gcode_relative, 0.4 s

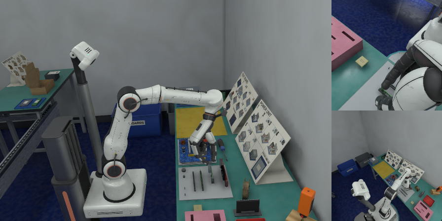R 533 -14 163, 29 -29 -91, -92 -36 -18, 5, tips 21 47 176, 22 85 178, 9 62 106, -14 57 94, -31 56 84. Base. Camera 431 -1175 1048, -6 89 -46, 100 3 -9

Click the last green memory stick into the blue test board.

G91 G1 X-25.1 Y29.0 Z-47.2 A12.5 B16.0 C-17.0 S4.8
